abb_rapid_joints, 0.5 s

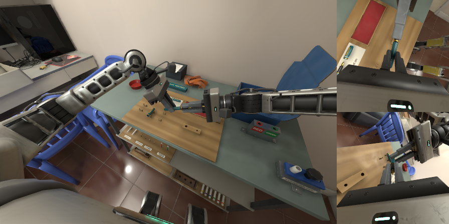R joints 101 34 -127 102 24 26 161, 429 32 126, 0 94 -35, 22 34 92, 10. L joints 53 40 -47 107 -92 85 -35, 430 85 115, 0 -57 -82, -100 0 0, 12. Torso joints 359. Base. Head 14 47. Camera 117 20 431, 66 17 -73, 25 -97 0
T_ROB_R: MoveAbsJ [101.0,34.0,-126.9,102.0,23.5,25.8,160.7], vmax, fine, tool0;
T_ROB_R: g_MoveTo 10.0;
T_ROB_L: MoveAbsJ [53.2,40.0,-46.8,106.6,-91.8,84.8,-35.5], vmax, fine, tool0;
T_ROB_L: g_MoveTo 12.3;
Set_torso [358.6];
Set_base [0.0,0.0,0.0];
Set_head [14.4,47.1];

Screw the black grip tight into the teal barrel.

T_ROB_R: MoveAbsJ [100.3,34.2,-126.0,102.0,22.2,25.5,158.2], vmax, fine, tool0;
T_ROB_R: g_MoveTo 20.0;
T_ROB_L: g_MoveTo 0.0;
Set_base [-0.2,0.0,0.0];
Set_head [14.5,47.0];
